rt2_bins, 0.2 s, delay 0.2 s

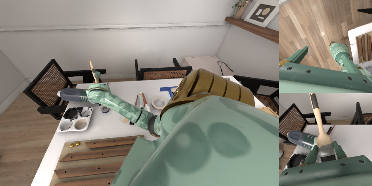R 548 -382 896, 63 -48 -61, -61 -79 0, 50. L 386 432 1182, 0 0 -100, 0 -100 0, 110. Base. Head -62 45. Camera 110 -71 1363, 33 -62 -71, -88 -47 0

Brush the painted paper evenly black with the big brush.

0 156 154 127 124 122 134 162 128 128 128 128 128 128 0 128 128 128 128 128
